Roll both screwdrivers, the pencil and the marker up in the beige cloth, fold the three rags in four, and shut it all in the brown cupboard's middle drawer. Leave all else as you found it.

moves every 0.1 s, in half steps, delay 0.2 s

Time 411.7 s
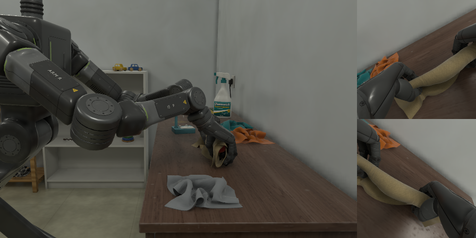C510 R538575470499599512599500513002t516538622i521559625m504550625r488560621l472552609e460532403 L535572509502598479400500494003t515465624i521447625m504447625r487452622l472450610e448545564

Rt501515495m500492497r500498499l500498500
Ri499487496
Rm501491497
Rt502515495
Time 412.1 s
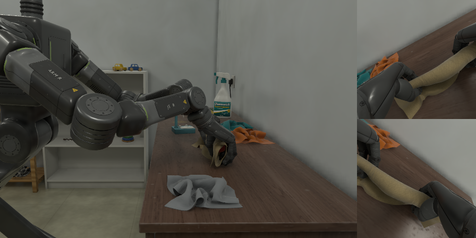C510 R538575470499599512599500513001t516538622i521559625m503550625r488558620l472550610e460532404 L535572509502598479400500494003t515465624i521447625m504447625r487452622l472450610e448545564

Rt502516494i499486495
hold
R496504501t501518493m500492496
hold
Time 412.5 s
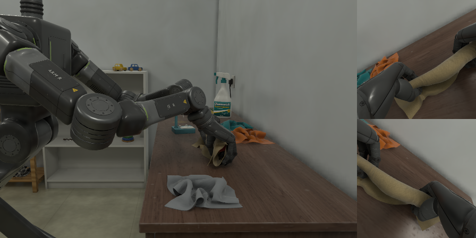C510 R538575470499599512599500513001t517537623i521557625m505548625r488558620l472549609e460532403 L535572509502598479400500494003t515465624i521447625m504447625r487452622l472450610e448545564

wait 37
R496500499500500500500 L498496501
R496498501 L498494501
R498492501499500498500 L499488502501498498500
R499484502501500496500 L501484502501498496500
